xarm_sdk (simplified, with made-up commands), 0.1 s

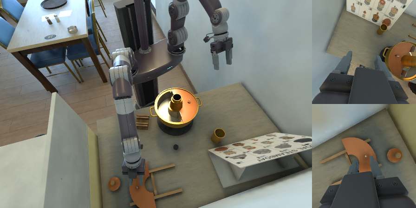R 640 -448 98, 39 -25 -88, -54 -84 0, 36. L 437 200 316, 50 -4 -87, -9 -100 0, 70. Base. Camera 795 -389 877, -50 26 -83, 52 85 -5
right.set_servo_cartesian([640.0, -448.1, 97.9, 180.0, -27.9, -32.6])
right.set_gripper_position(324)
left.set_servo_cartesian([436.9, 200.5, 315.5, 180.0, -29.9, -5.0])
left.set_gripper_position(631)
base.move(0.0, 0.0, 0.0)

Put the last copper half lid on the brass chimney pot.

right.set_servo_cartesian([643.7, -461.1, 92.9, 179.9, -28.2, -33.2])
left.set_servo_cartesian([437.0, 200.8, 315.4, 179.9, -29.9, -5.0])
base.move(0.1, 0.1, 0.0)
